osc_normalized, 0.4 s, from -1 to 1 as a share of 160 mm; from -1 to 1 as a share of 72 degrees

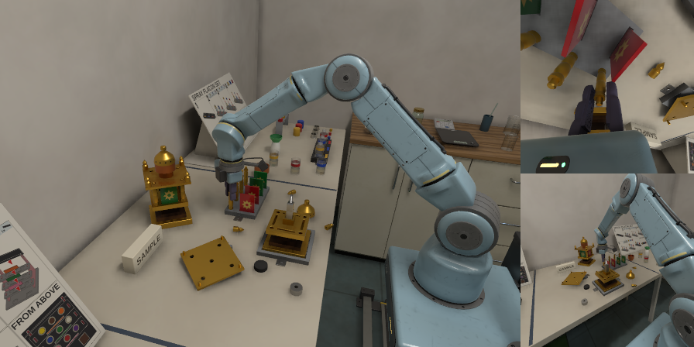R 635 -94 66, 0 0 -100, -70 71 0, 18. Base. Camera 347 725 590, 22 -86 -46, -96 -26 3

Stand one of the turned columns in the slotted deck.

[0.009, -0.004, -0.017, 0.000, 0.000, 0.000, 0.51, 0.000, 0.000, 0.000]
